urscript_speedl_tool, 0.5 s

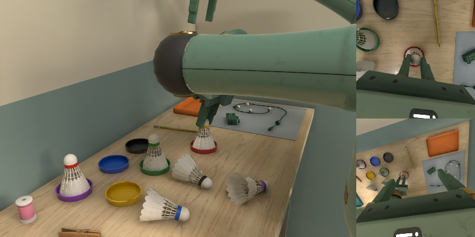R 64 36 898, -16 98 8, 46 1 89, 110. L 66 290 754, -26 94 23, 67 0 74, 25. Camera 371, 0 35 94, 100 1 0

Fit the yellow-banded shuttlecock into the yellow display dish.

speedl(in_tool([0.000, 0.000, 0.000, 0.00, 0.00, 0.00]), a=5) # right
rq_move(0) # right
speedl(in_tool([0.032, -0.011, -0.088, 0.00, 0.00, 0.00]), a=5) # left
rq_move(204) # left
